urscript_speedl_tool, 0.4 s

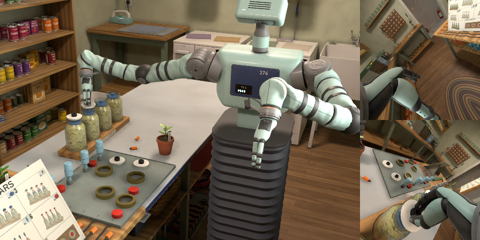R -411 694 1848, 0 100 0, 1 0 -100, 17, tips 13 24 104, 17 54 105, 4 53 105. L 243 579 1108, 0 100 0, 34 0 94, 81, tips 13 10 103, 18 -89 104, 3 -90 105. Base. Camera 901, 1 39 92, 100 -2 0

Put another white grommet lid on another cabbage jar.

speedl(in_tool([0.000, -0.002, 0.016, 0.00, 0.00, 0.00]), a=5) # right
rq_move(249) # right
set_thumb([0.000, 0.000, 0.000]) # right
set_index([0.000, 0.000, 0.000]) # right
set_middle([0.001, 0.003, 0.000]) # right
speedl(in_tool([0.000, 0.000, 0.000, 0.00, 0.00, 0.00]), a=5) # left
rq_move(0) # left
set_thumb([0.000, 0.000, 0.000]) # left
set_index([0.000, 0.000, 0.000]) # left
set_middle([0.000, 0.000, 0.000]) # left
set_base([0.000, 0.000, 0.000])
